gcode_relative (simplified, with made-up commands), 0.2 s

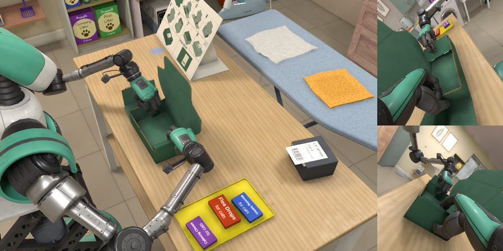R 468 -96 49, 4 49 -87, 2 87 49, 40, tips 14 26 125, 21 81 125, 4 81 126, -9 34 62, -20 35 59. L 454 118 46, 4 -2 -100, -30 95 -3, 11, tips 17 -20 125, 17 -28 94, 4 -63 126, -14 -67 122, -15 -48 101. Base. Camera 131 -896 1026, 31 63 -71, 88 -47 -3

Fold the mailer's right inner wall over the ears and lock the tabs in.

T1 G91 G1 X0.5 Y-0.1 Z-1.9 A-2.8 B-0.3 C-0.2 S38.9
T1 M100 (thumb) 0.6 2.3 -1.0
T1 M100 (index) 0.0 -1.2 -0.4
T1 M100 (middle) 0.0 -1.4 -1.0
T2 G91 G1 X0.0 Y0.0 Z0.0 A0.0 B0.0 C0.0 S6.9
T2 M100 (index) 2.8 -6.4 1.6
T2 M100 (middle) -1.0 2.1 -0.4
T2 M100 (ring) 0.9 4.0 -1.0
T2 M100 (little) -2.4 0.4 -1.1
